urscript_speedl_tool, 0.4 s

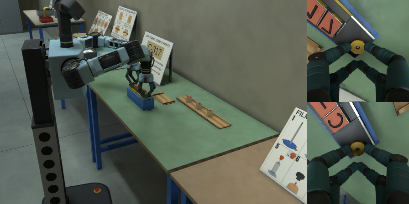R -40 727 1656, 0 100 0, 100 0 -8, 17, tips 17 -17 130, 19 17 130, -19 4 130, -19 -6 130. L -120 728 1861, 0 100 0, -94 0 34, 17, tips 20 16 130, 19 -17 131, -19 -5 130, -19 4 130. Base. Camera 826, 0 42 91, 100 0 0

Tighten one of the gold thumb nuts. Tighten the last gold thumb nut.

speedl(in_tool([-0.001, -0.008, -0.002, 0.02, 0.00, 0.31]), a=5) # right
rq_move(253) # right
set_thumb([0.000, 0.000, 0.000]) # right
set_index([-0.003, -0.002, 0.000]) # right
set_middle([0.000, 0.000, 0.000]) # right
set_ring([0.000, 0.000, 0.000]) # right
speedl(in_tool([0.002, -0.005, 0.000, 0.00, 0.00, 0.30]), a=5) # left
rq_move(253) # left
set_thumb([0.000, 0.000, 0.000]) # left
set_index([0.003, 0.000, -0.002]) # left
set_middle([0.000, 0.000, 0.000]) # left
set_ring([0.000, 0.000, 0.000]) # left
set_base([0.000, 0.000, 0.000])
